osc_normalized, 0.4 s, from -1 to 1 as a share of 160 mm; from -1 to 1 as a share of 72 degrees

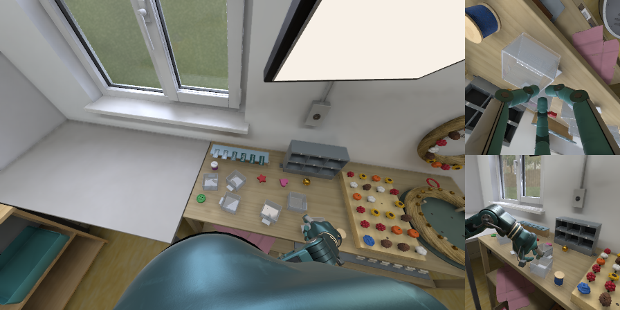R 177 -386 61, 51 -22 -83, 33 94 -4, 13, tips 0 -15 152, 13 7 152, -13 8 152. Base. Camera 101 -26 765, 59 -21 -78, -33 -94 0

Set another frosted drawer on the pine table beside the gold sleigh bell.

[0.208, 0.217, 0.149, -0.001, 0.039, 0.045, 0.81, 0.000, 0.000, 0.000, 0.000, 0.000, 0.000, 0.000, 0.000, 0.000, 0.000, 0.000, 0.000]
